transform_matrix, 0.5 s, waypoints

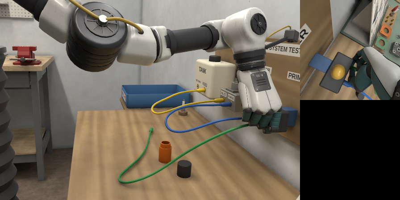R 437 -645 161, 42 18 -89, -59 -69 -42, 0, tips 12 40 104, 18 60 108, 6 45 63, -10 43 55, -22 42 51. Base. Camera -197 -797 368, 78 57 -25, 60 -80 3
matrix: 0.689 -0.587 0.425 0.437 -0.701 -0.689 0.183 -0.645 0.185 -0.424 -0.887 0.161; gripper: 0.000; thumb: 0.012 0.040 0.104; index: 0.018 0.060 0.108; middle: 0.006 0.045 0.063; ring: -0.010 0.043 0.055; little: -0.022 0.042 0.051
base: 0.000 0.000 0.000

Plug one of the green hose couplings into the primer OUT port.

matrix: 0.696 -0.575 0.430 0.427 -0.691 -0.698 0.186 -0.643 0.194 -0.427 -0.883 0.160; thumb: 0.012 0.037 0.104; index: 0.018 0.063 0.108; little: -0.021 0.042 0.051
base: 0.000 0.000 0.001
